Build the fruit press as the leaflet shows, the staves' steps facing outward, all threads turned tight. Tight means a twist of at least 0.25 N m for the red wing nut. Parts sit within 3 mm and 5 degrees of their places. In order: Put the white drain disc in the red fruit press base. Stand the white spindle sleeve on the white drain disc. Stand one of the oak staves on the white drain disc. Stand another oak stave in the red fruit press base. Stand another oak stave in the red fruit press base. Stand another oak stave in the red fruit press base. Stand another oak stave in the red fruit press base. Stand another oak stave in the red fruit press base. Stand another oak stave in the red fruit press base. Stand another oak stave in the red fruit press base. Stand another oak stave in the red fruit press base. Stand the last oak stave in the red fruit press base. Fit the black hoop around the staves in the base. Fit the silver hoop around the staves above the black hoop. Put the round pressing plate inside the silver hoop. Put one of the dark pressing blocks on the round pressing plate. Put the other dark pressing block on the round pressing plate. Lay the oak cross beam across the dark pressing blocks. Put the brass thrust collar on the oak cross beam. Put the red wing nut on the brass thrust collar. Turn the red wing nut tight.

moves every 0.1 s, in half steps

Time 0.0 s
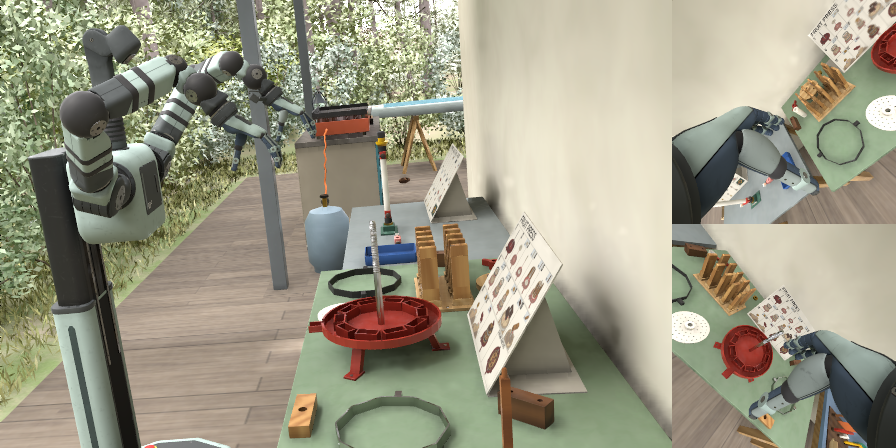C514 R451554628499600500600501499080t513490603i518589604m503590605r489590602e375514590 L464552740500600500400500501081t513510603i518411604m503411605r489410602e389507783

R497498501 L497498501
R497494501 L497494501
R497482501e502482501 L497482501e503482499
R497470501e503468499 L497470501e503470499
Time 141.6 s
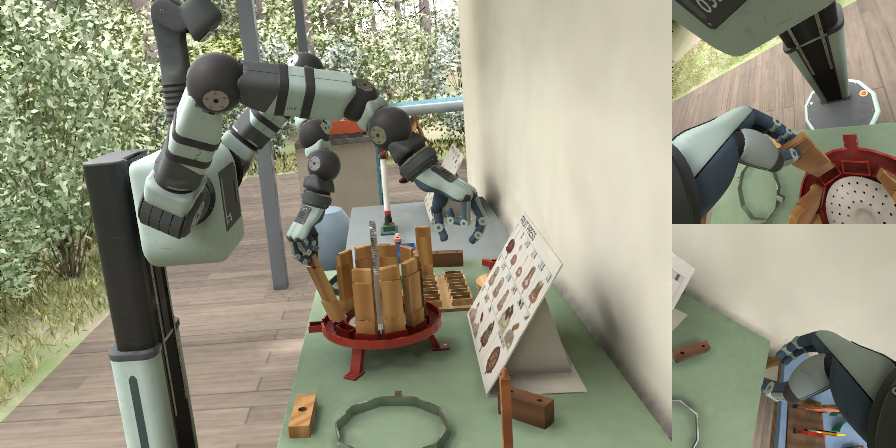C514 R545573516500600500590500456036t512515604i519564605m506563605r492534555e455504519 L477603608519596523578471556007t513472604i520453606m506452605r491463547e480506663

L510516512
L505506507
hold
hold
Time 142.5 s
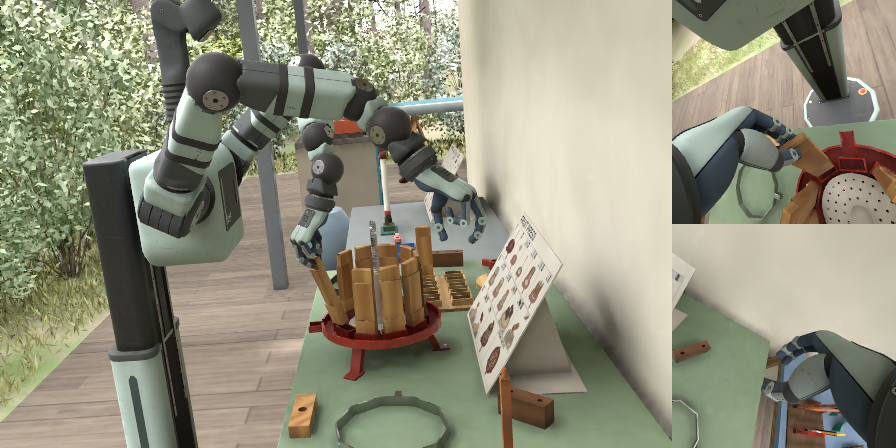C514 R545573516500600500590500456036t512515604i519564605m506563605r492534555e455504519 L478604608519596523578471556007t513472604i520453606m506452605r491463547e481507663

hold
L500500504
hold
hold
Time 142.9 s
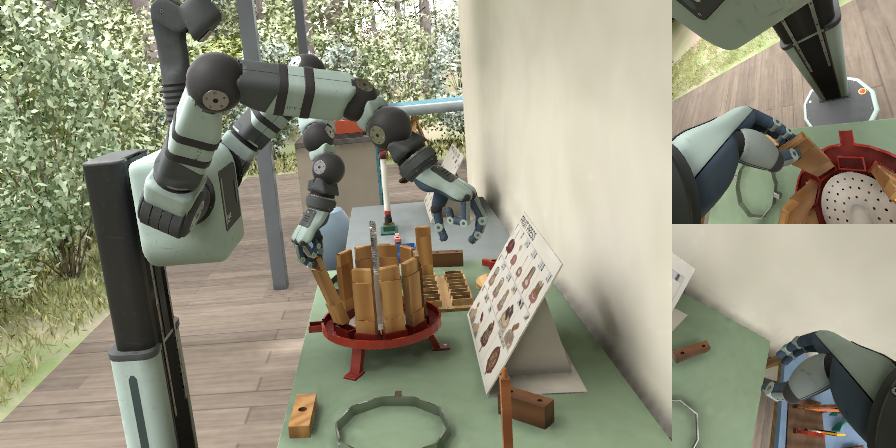C514 R545573516500600500590500456036t512515604i519564605m506563605r492534555e455504519 L479605609519596523578471556007t513472604i520453606m506452605r491463547e481507663

L509500496501494498500
L520504492502490496500
L514506494502494496500
L503504499
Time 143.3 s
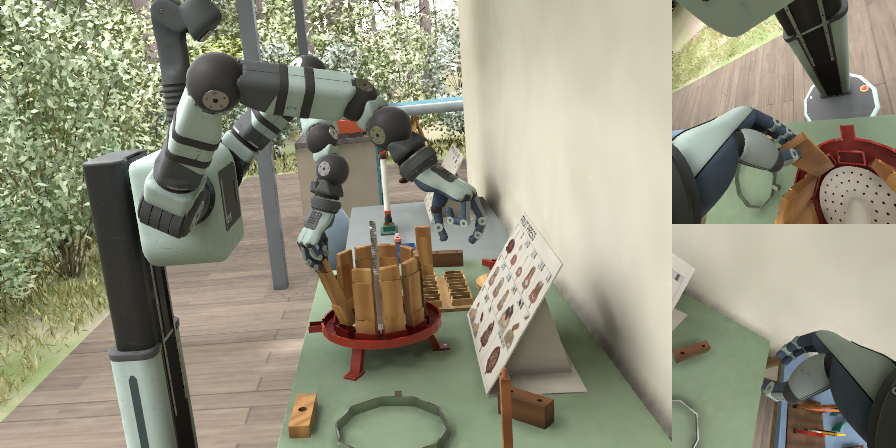C514 R545573516500600500590500456036t512515604i519564605m506563605r492534555e455504519 L482606607520595525575469559007t513472604i520453606m506452605r491463547e482508662

L496506503
L491508504
L484506505
L480502508498500499500
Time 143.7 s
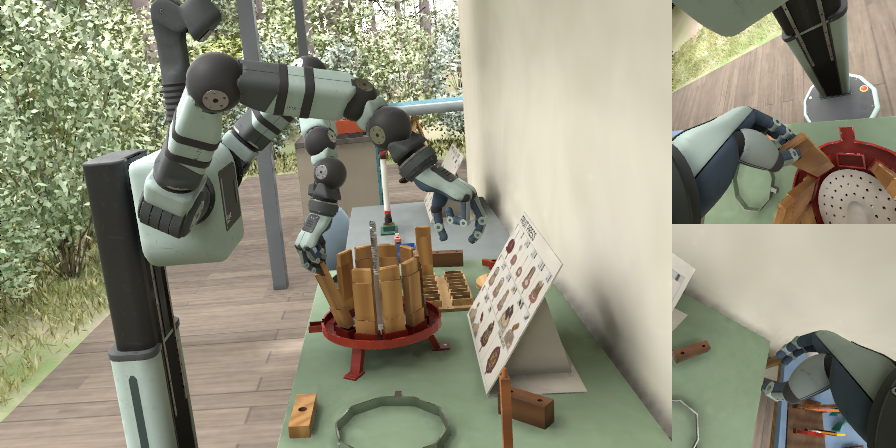C514 R545573516500600500590500456036t512515604i519564605m506563605r492534555e455504519 L480607608520595525575469559007t513472604i520453606m506452605r491463547e482509661

L490500515491500504500
L504498524486502511500
L522498527486502520500
L536498522489502526500
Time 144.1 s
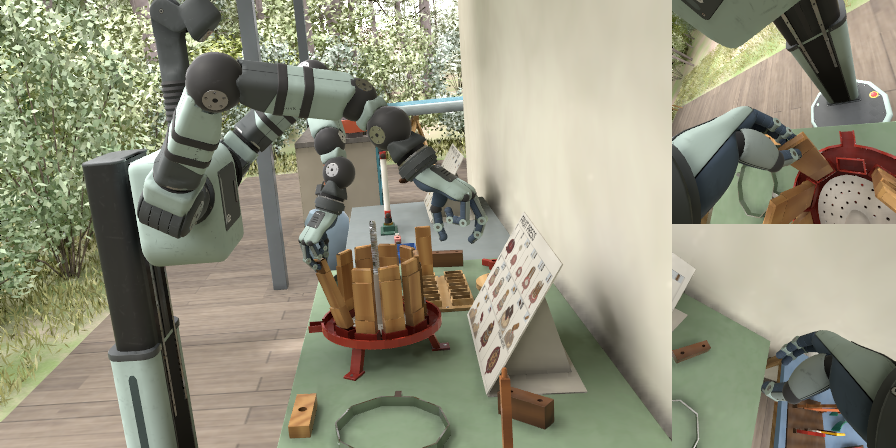C514 R545573516500600500590500456036t512515604i519564605m506563605r492534555e455504519 L482607612510598515578483560007t513472604i520453606m506452605r491463547e484511670

L542500510498500526500
L541504494507502526500
L538510483510502525500
L532516480510500521500
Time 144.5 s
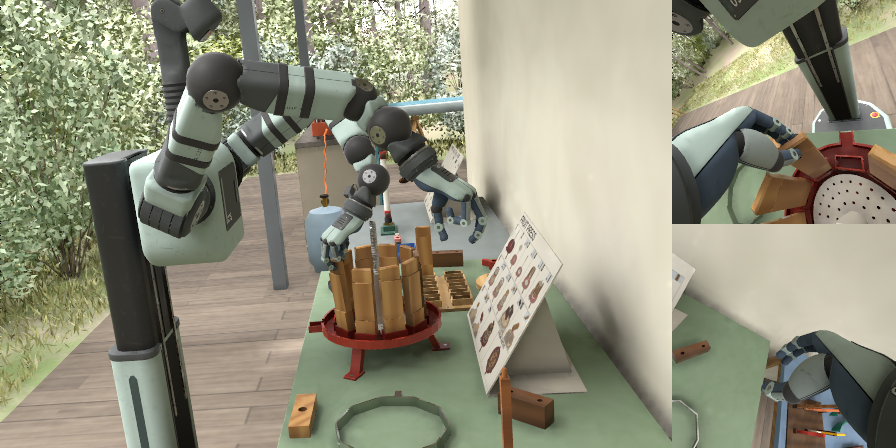C514 R545573516500600500590500456036t512515604i519564605m506563605r492534555e455504519 L491609610491598519580496559007t513472604i520453606m506452605r491463547e489519666

L520518488508500511500
L509516496
L500508500
L496502503
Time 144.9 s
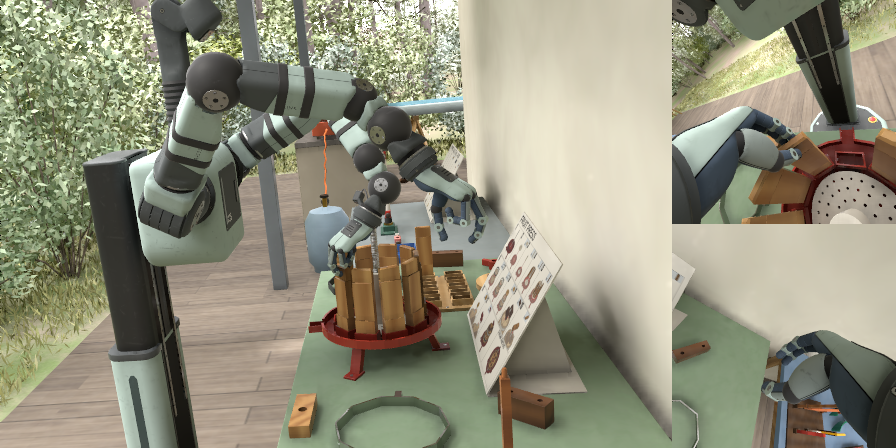C514 R545573516500600500590500456036t512515604i519564605m506563605r492534555e455503519 L493611609488597522581497559007t513472604i520453606m506452605r491463547e491523661

L496502503
hold
Lt503487496i498508497m499506498
Lt501495499i499503499m500502499
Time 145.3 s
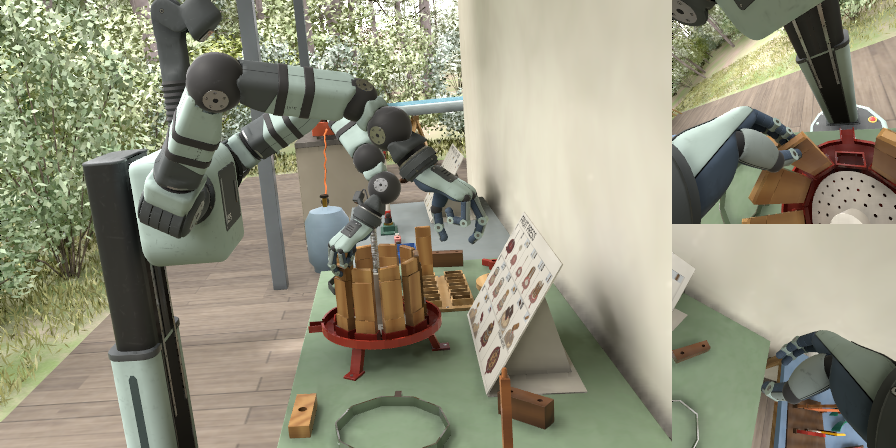C514 R545573516500600500590500456036t512515604i519564605m506563605r492534555e455504519 L493611609488597522581497559007t513473605i520453606m506452605r491463547e491523661

L496496503t500501500i500499500m500499500
L496478503
L498454504i500499500m500499500
L504422509t500500499i500499500m500499500
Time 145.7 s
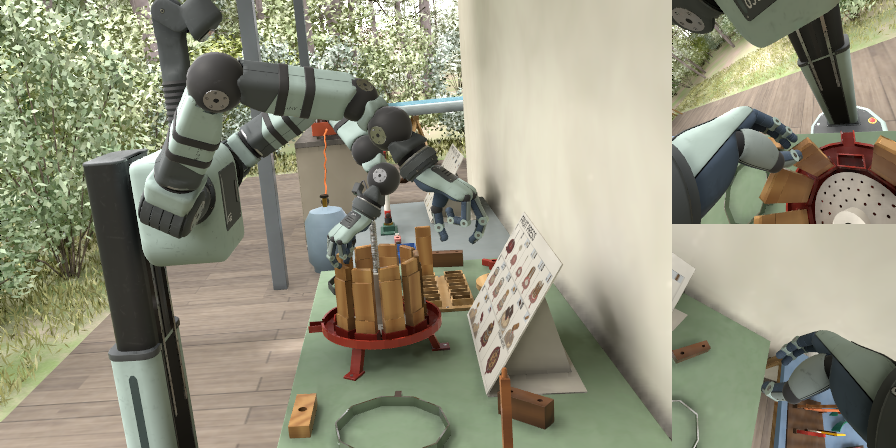C514 R545573516500600500590500456036t512515604i519564605m506563605r492534555e455504519 L493604609488597522581497559010t513474605i520452606m506451605r491463547e490520662

L511400519500498500500t500502500i500495500m500496500r500501502
L529396541498488499500t500506500i500491500m500493500r500501504
L546410564497476501500t500509500i500489499m500490499r500501504
L560442577498458499500m499492500r501501505
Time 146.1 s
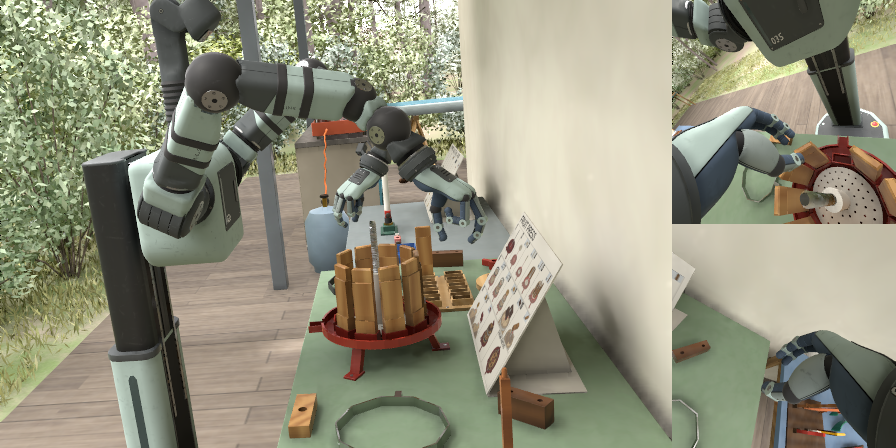C514 R544573516500600500590500456036t512515604i519564605m506563605r492534555e455503519 L501584619486597519572497569026t513480604i520442605m506442605r491465550e483510672

L564474581498442499500t500503500r501501504e486514589
L559494579497434496500r500501504e489528593
L551504573497434496500
L546510565500434496500
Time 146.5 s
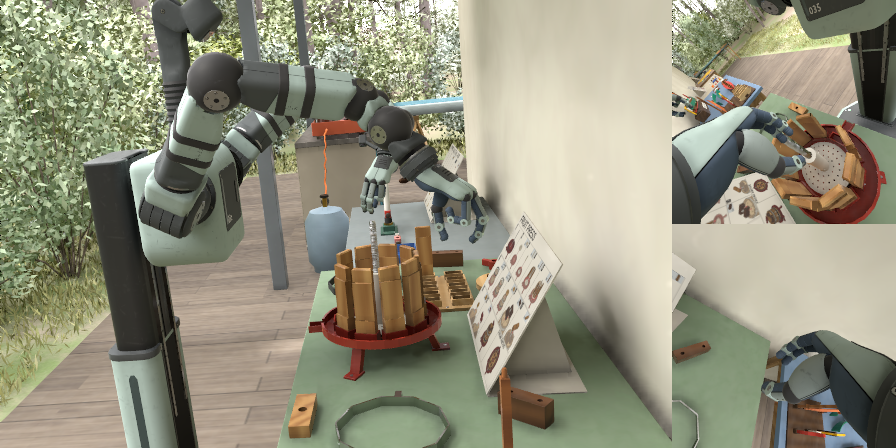C514 R545573516500600500590500456036t512515604i519564605m506563605r492534555e455504519 L514583635481598508531498595030t513482604i520440605m505439605r491466555e479515692

L542514559500434496500r500500501
L539514556500436496500
L537514556500436496500
L535512556500434496500
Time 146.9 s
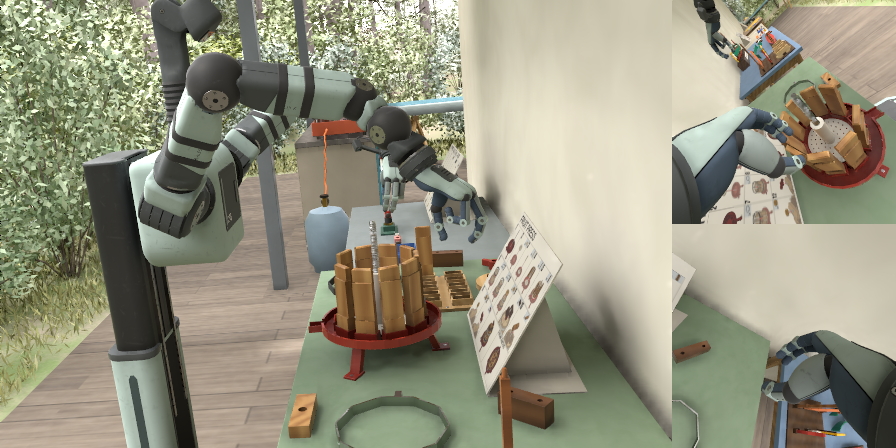C514 R545573516500600500590500456036t512515604i519564605m506563605r492534555e455504519 L523586647482598498482498598030t513482604i520440605m505439605r491466556e472520707

L530512555500434496500
L529514555503434495500
L527512554503434495500
L525512553503436495500e472522533
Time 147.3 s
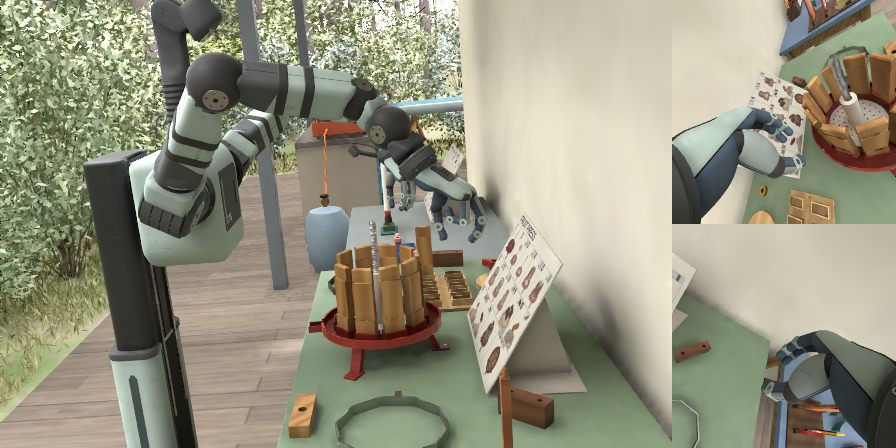C514 R545573516500600500590500456036t512515604i519564605m506563605r492534555e455504519 L530589658488599491436499577030t513482604i520440605m505439605r491466556e464525717

L525512553504436497500e478520527
L522512554504434497500e482514518
L520510553504434496500e484508514
L518510554506436496500
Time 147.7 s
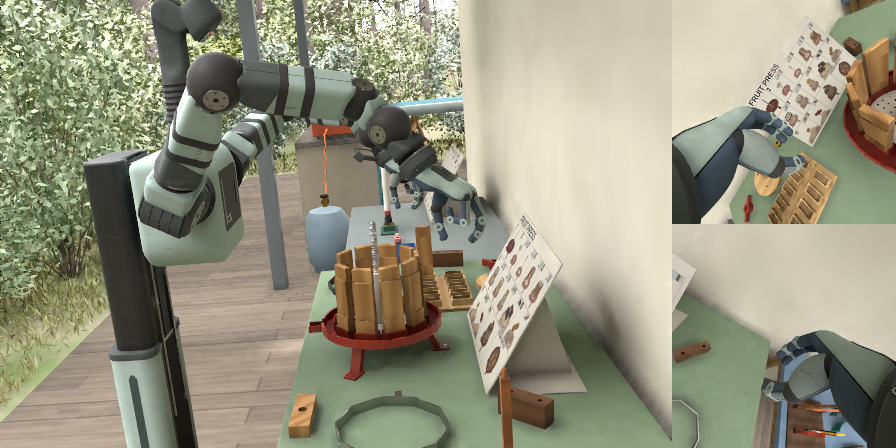C514 R545573516500600499590500456036t512515604i519564605m506563605r492534555e455504519 L535592670495599489407499538030t513482604i520440605m505439605r491466556e459528723

L518512554505436498500
L518512554505434498500
L517512555505434498500
L514512556505436498500
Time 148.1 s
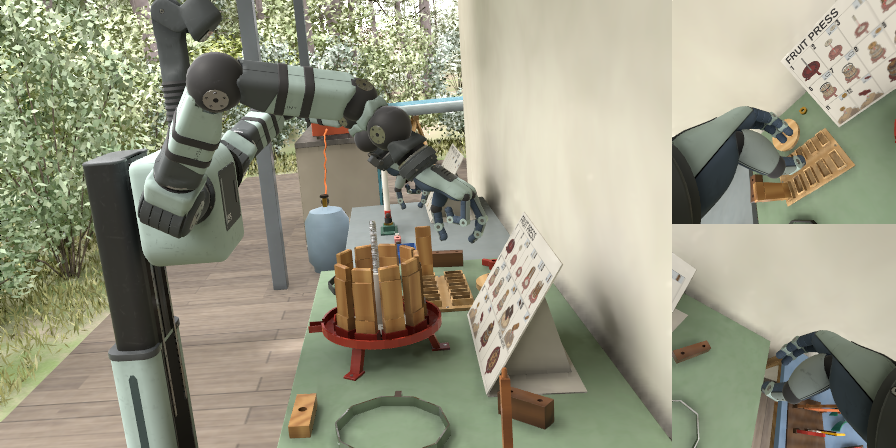C514 R545573516500600499590500456036t512515604i519564605m506563605r492534555e455504519 L539595681499600491400499495030t513482604i520440605m505439605r491466556e460527721

L514512556504434500500
L513512558504434500500
L512512562504434500500e540492464
L511512564504434502500e544498462
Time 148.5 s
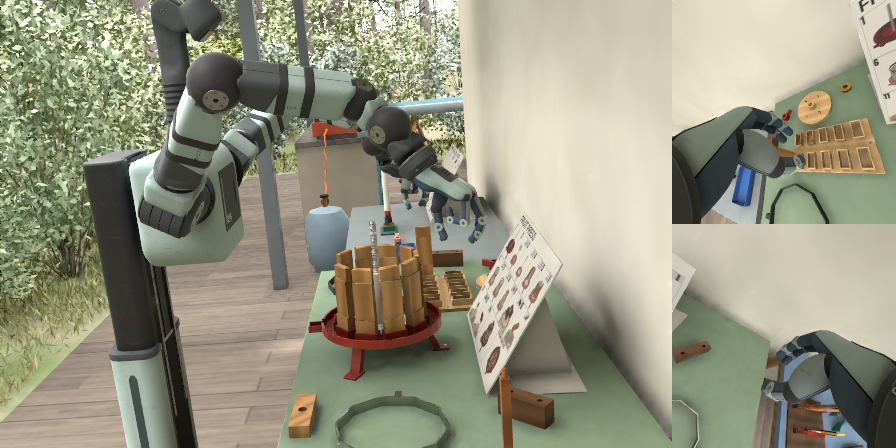C514 R545573516500600499590500456036t512515604i519564605m506563605r492534555e455504519 L543598696503600495418499443030t513482604i520440605m505439605r491466556e467524715

L512514566505434503500e548500457
L512516571505434503500e550504454
L511520572504436502500e551504447
L511524577504436502500e555510440
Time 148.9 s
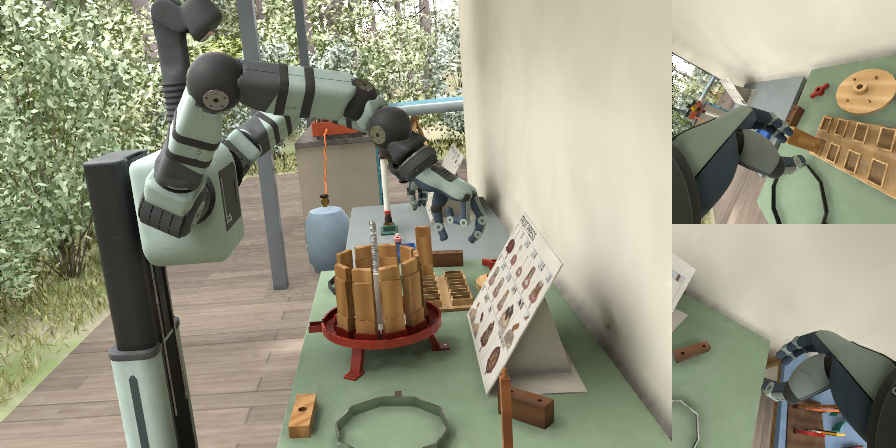C514 R545573516500600499590500456036t512515604i519564605m506563605r492534555e455504519 L546603712502600498455499411030t513482604i520440605m505439605r491466556e477524706

L512530582503436504500e561524432
L512542587503440504500e563550437
L513550585504448502500e561576446
L511554564502468501500e543574463
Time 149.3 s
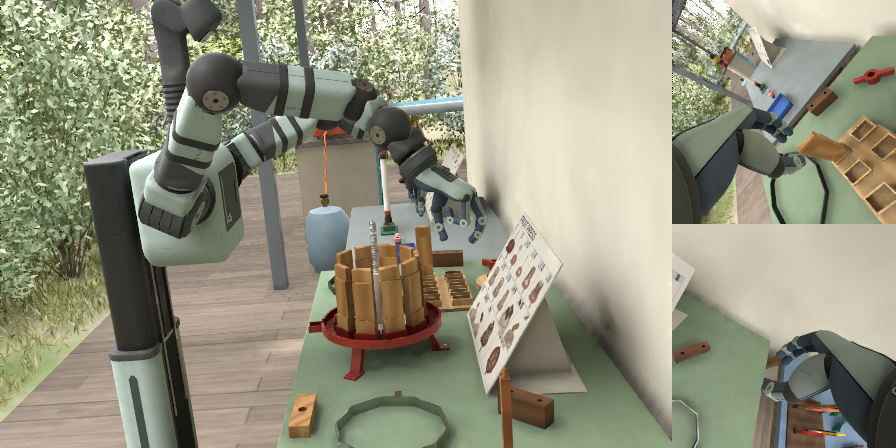C514 R545573516500600500590500456036t512515604i519564605m506563605r492534555e455504519 L549613730499600500496500400030t513482604i520440605m505439605r491466556e489534693

L506548537e523556485
L498534517e511534496
L496520504
L496510500
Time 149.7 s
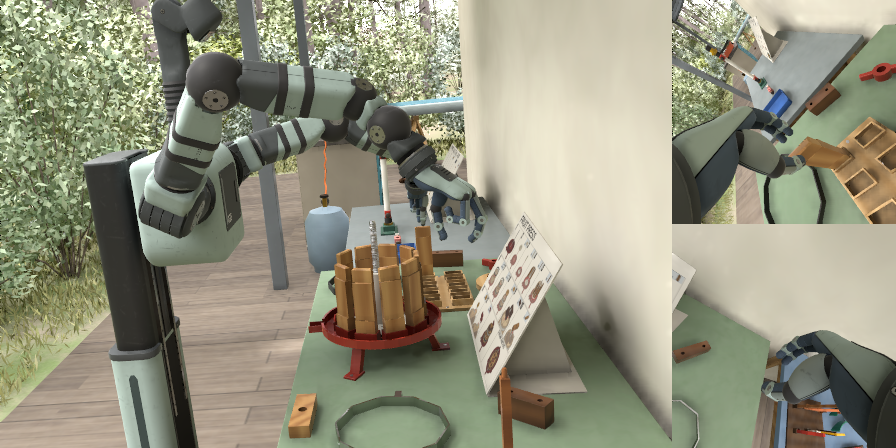C514 R545573516500600499590500456036t512515604i519564605m506563605r492534555e455504519 L550620733499600500498500400030t513482604i520440605m505439605r491466556e492541692

hold
hold
hold
hold
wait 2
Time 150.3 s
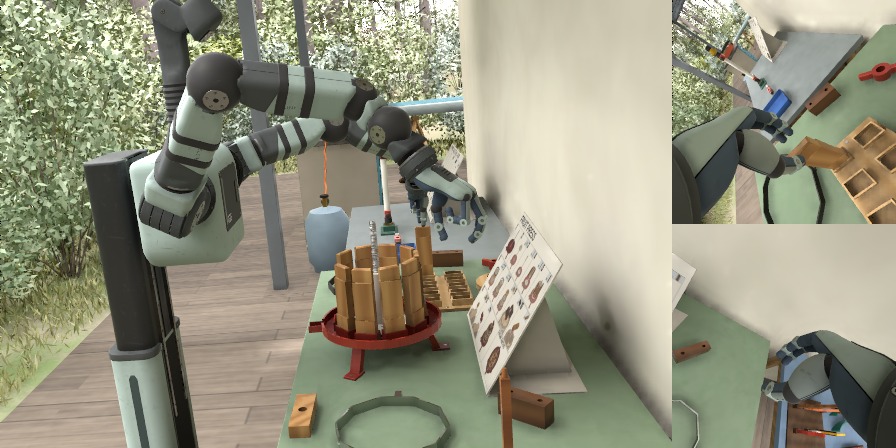C514 R545573516500600499590500456036t512515604i519564605m506563605r492534555e455504519 L550620733499600500497500400030t513482604i520440605m505439605r491466556e492542692

L496498498
L497498496
hold
L496498498
hold
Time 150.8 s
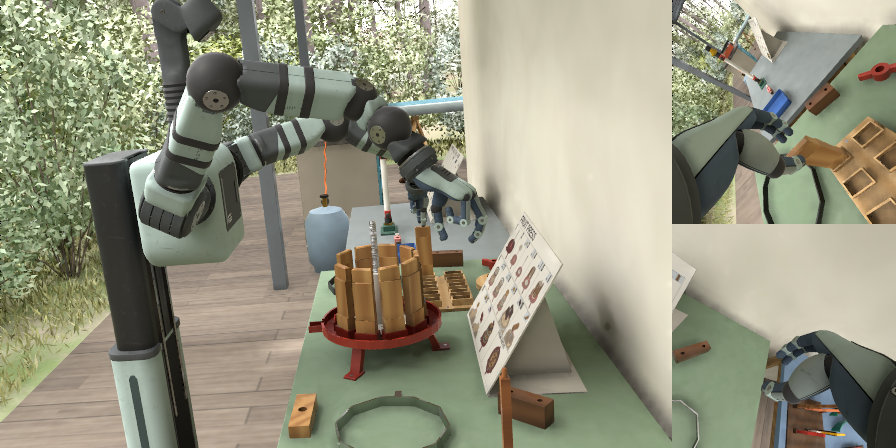C514 R545573516500600499590500456036t512515604i519564605m506563605r492534555e455504519 L550620733499600500497500400030t513482604i520440605m505439605r491466556e492541692

hold
L496510500501500498500t500497500i499502500m500504500
L493524501499502497500t500495500i499504500m500505500
L493528501m500505500
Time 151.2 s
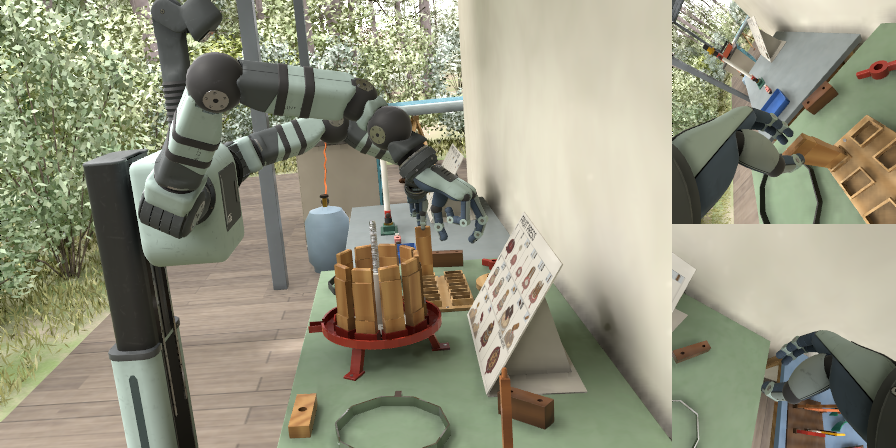C514 R545573516500600500590500456036t512515604i519564605m506563605r492534555e455504519 L549623733500600500497500400024t513479604i520442605m505443605r491466556e492542693

L495524502t500496500i500504500m500505500
L496514500t500496500i500504500m500505500
L498504499501500498500t500496500m500505500
Lt499496500i500504500m500505500
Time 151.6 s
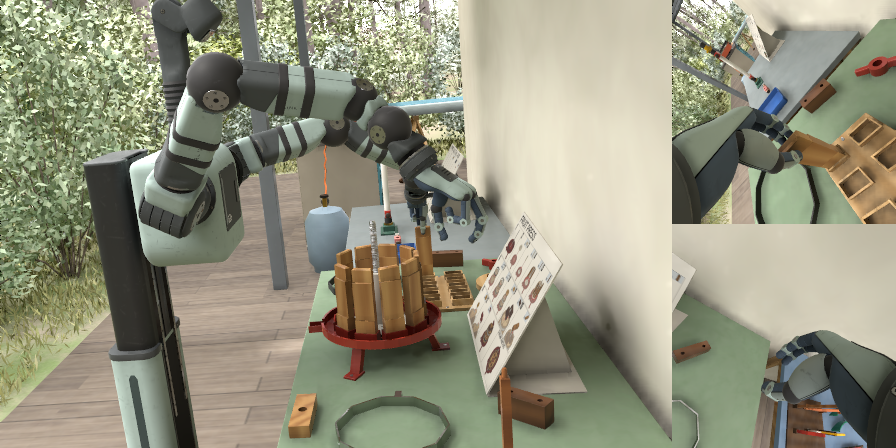C514 R545573516500600499590500456036t512515604i519564605m506563605r492534555e455504519 L549626733501600500497500400014t513474604i520447605m505449605r491466556e492544693

Lt499496500i500504500m500505500
Lt500496500i500504500m500506500
Lt500501500i500504500m500500499
L496498500i500504500
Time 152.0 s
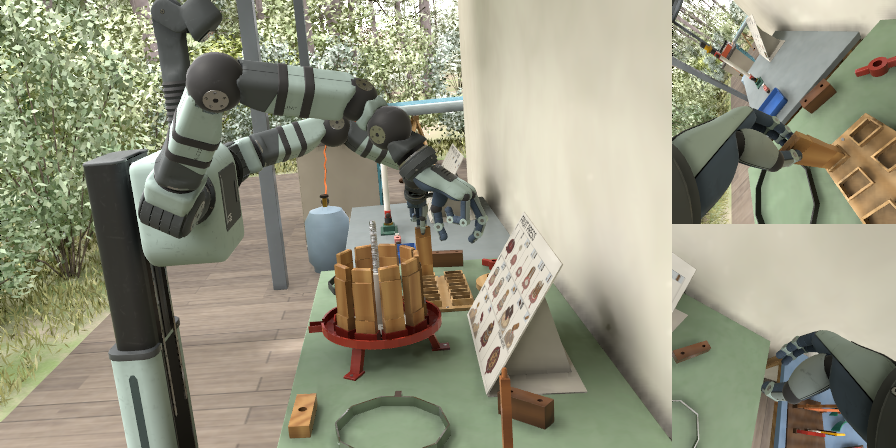C514 R545573516500600499590500456036t512515604i519564605m506563605r492534555e455504519 L549626733501600500497500400010t513474605i520451605m505451606r491466556e492544693

Li500504500
Lt500494498i500500499m500503499
Lt501486496i499502498m500506498r500500498
Lt502481494i499505498m500508497
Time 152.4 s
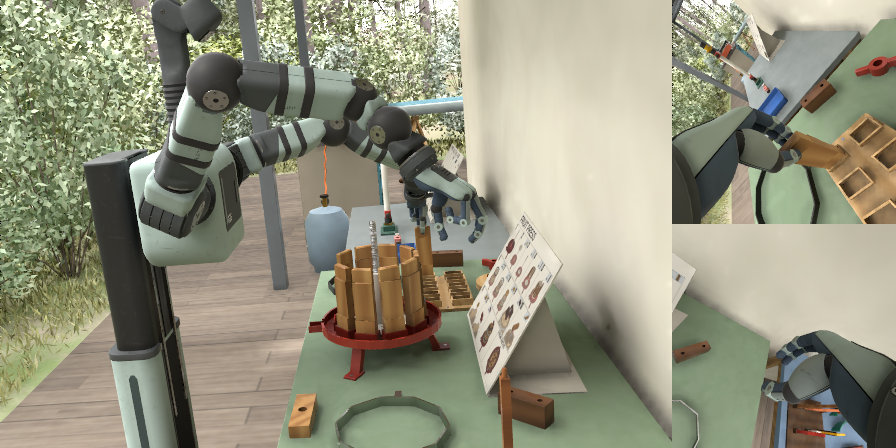C514 R545573516500600499590500456036t512515604i519564605m506563605r492534555e455504519 L549626733501600500497500400008t513472604i520451605m505452605r491466555e492544693

Lt502482494i499508497m499509496r500500497
L496494498m499509496
L498474499r500500498
L498450499i498508497r500500498
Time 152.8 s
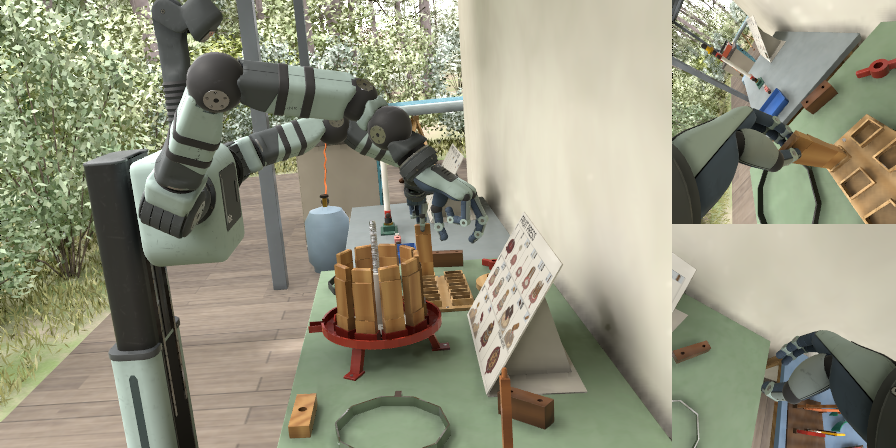C514 R545573516500600499590500456036t512515604i519564605m506563605r492534555e455504519 L549623733501600500497500400007t513471604i520452605m505452605r491466552e492543693

L493430496500504500500r500500498
L487422491500510500500
L466436474498524499500r500499498e454436542
L448456456496538500500e431438566
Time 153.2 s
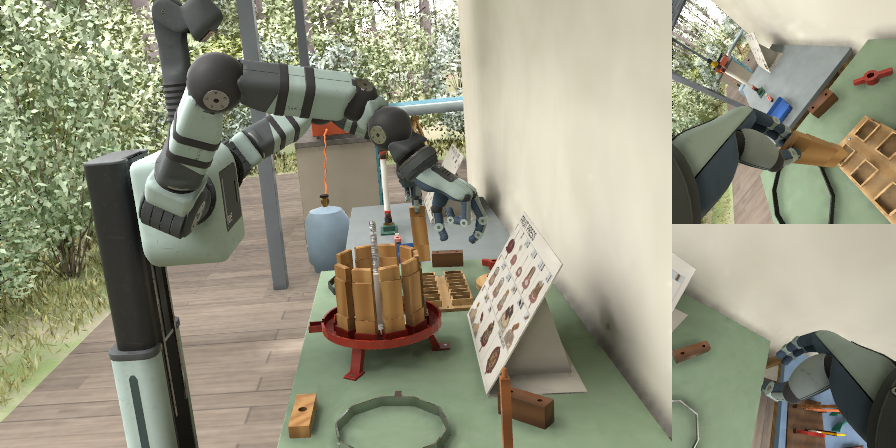C514 R545573516500600500590500456036t512515604i519564605m506563605r492534555e455504519 L546610730501600500487500401007t513471604i520452605m505452605r491466550e485530698

L436466445494552499500e418444571
L429474437494562499500t501484494r500499498
L426478434494566499500
L430480438493568501500
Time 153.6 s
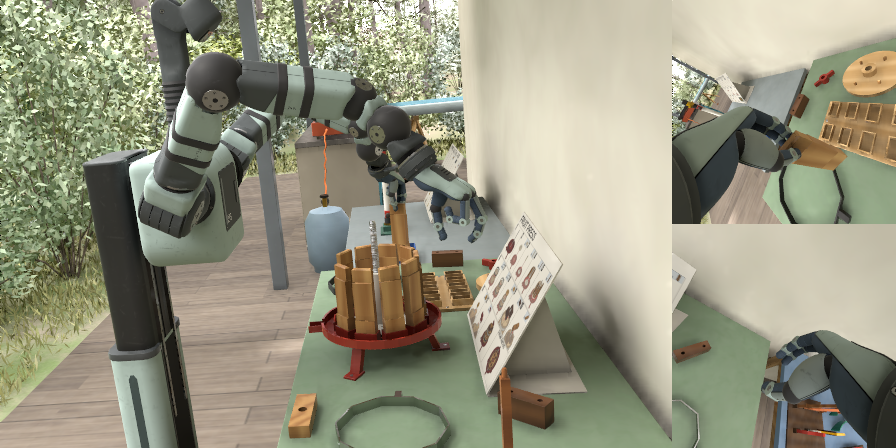C514 R545573516500600500590500456036t512515604i519564605m506563605r492534555e455504519 L530603716501600495441496420007t513471604i520452605m505452605r491464548e464520714

L437482442494568504500
L440484445494568504500
L444486447494566504500e419564564
L451486451494564504500e439608563
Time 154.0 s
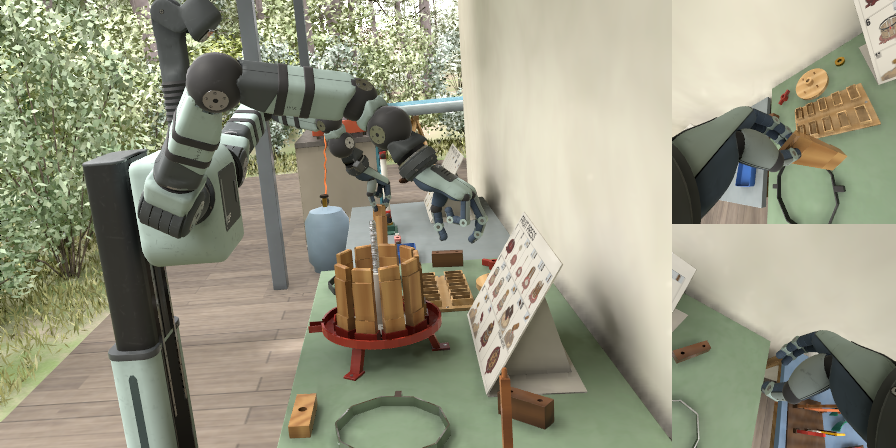C514 R545573516500600500590500456036t512515604i519564605m506563605r492534555e456504519 L517600704496600492409493459007t513471604i520452605m505452605r491464547e444527728

L454486453496564504500e458628553
L454484453496566504500e477610529
L454484450497566505500e486576515
L455484446497568505500
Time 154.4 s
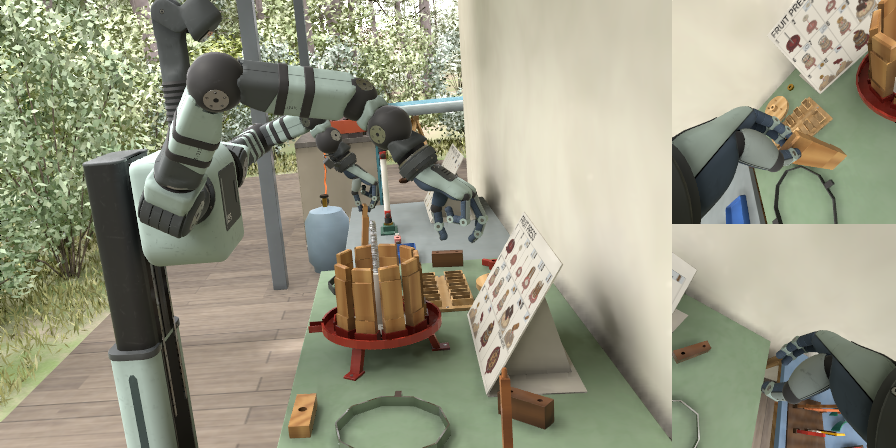C514 R545573517500600499590500456036t512515604i519564605m506563605r492534555e456504519 L509597695490599492400491501007t513471604i520452605m505452605r491464547e437551736

L456484444497568505500
L459482444497570505500
L461484444498570508500e513478500
L463484445499568506500e521466490
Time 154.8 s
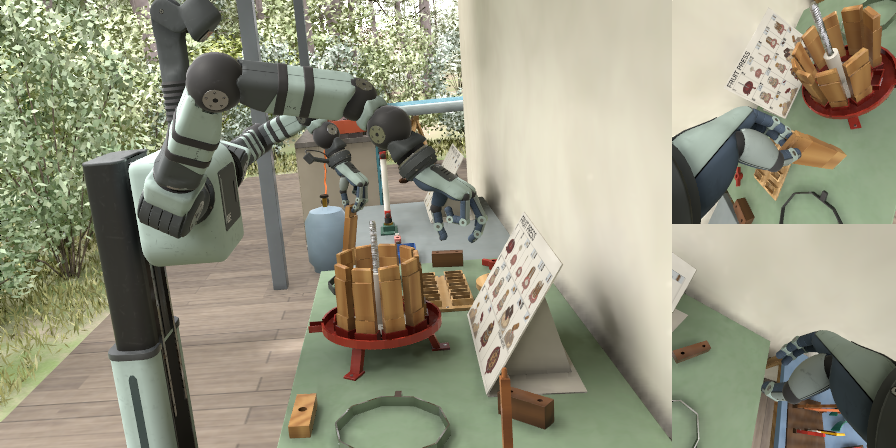C514 R545573516500600499590500456036t512515604i519564605m506563605r492534555e456504519 L499594682483599499417486555007t513471604i520452605m505452605r491464547e437551736

L463486439499572506500e529456488
L465482440499570506500
L465484440501568507500
L468484439502568505500
